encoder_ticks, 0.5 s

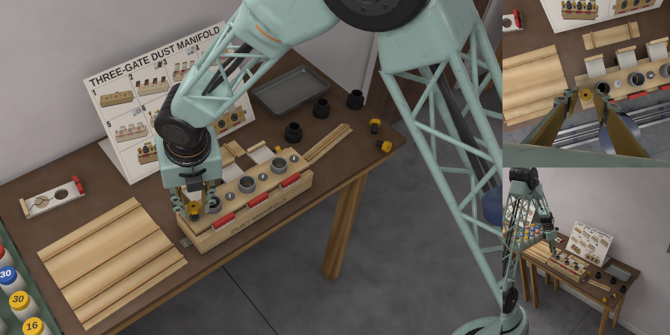R joints -22 32 115 -15 27 58, 700 235 138, 14 -7 -99, -39 -92 1, 41. Torso joints 153. Camera 69 573 1117, 50 -40 -77, -61 -79 1
1793,2416,3361,1881,2355,2713,41,153

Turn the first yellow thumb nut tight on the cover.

1828,2437,3307,2046,2444,2535,33,153
